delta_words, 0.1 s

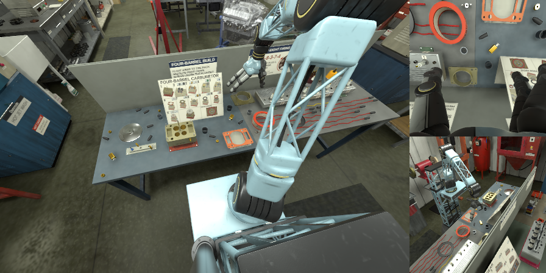R 272 540 726, 0 100 0, -98 0 -22, 152, tips 0 -93 176, 30 124 157, 0 90 178, -30 124 157. Base. Camera 1614, 0 83 55, 100 0 0

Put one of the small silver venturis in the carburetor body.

R right 12 down 27 away 2 ccw 1t500500500i500500500m500499500r500500500
